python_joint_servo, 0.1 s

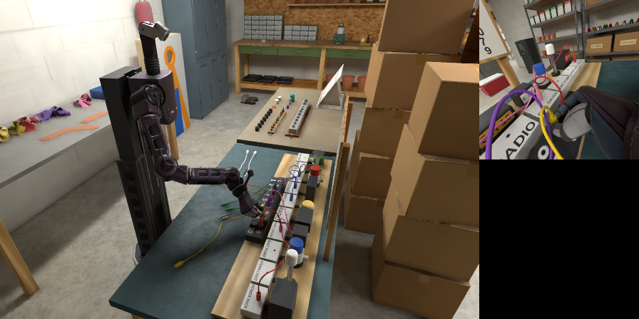R joints 27 40 -42 78 -10 -64 152, 588 -360 66, 77 3 -64, -1 -100 -6, 3, tips 13 27 105, 15 48 106, 6 38 53, -9 36 48, -18 35 43. Torso joints 743. Base. Camera 660 -1262 838, -15 85 -50, 99 16 -2
arm.servo_j([0.479, 0.693, -0.737, 1.366, -0.177, -1.119, 2.651])
arm.gripper.move(0.003)
arm.move_thumb(0.013, 0.027, 0.105)
arm.move_index(0.015, 0.048, 0.106)
arm.move_middle(0.006, 0.038, 0.053)
arm.move_ring(-0.009, 0.036, 0.048)
arm.move_little(-0.018, 0.035, 0.043)
torso.move(0.743)
base.move(0.000, 0.000, 0.000)

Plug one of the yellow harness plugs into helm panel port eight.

arm.servo_j([0.481, 0.675, -0.742, 1.328, -0.187, -1.099, 2.657])
arm.gripper.move(0.000)
arm.move_thumb(0.015, 0.051, 0.095)
arm.move_index(0.018, 0.025, 0.095)
arm.move_ring(-0.009, 0.036, 0.047)
